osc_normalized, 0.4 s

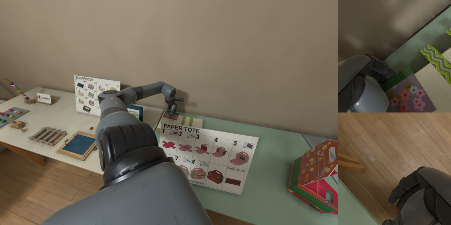R 454 -221 176, 42 62 -66, -26 -62 -75, 28, tips 17 25 124, 26 69 124, 6 69 125, -13 40 67. L 368 626 66, -25 -28 -93, -60 -71 38, 63, tips 17 -7 123, 27 -87 125, 6 -87 124, -13 -40 67. Base. Head 65 43. Camera 85 75 661, 31 66 -68, 91 -42 0

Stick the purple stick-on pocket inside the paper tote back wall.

[0.000, 0.000, 0.000, 0.000, 0.000, 0.000, 0.42, 0.000, 0.000, 0.000, 0.000, 0.000, 0.000, 0.000, 0.000, 0.000, 0.000, 0.000, 0.000, 0.011, 0.020, 0.067, 0.000, 0.000, 0.000, -0.09, 0.000, -0.029, 0.000, -0.002, 0.046, 0.000, 0.000, 0.036, 0.000, 0.001, -0.002, 0.007, 0.000, 0.000, 0.000, 0.000, 0.000]
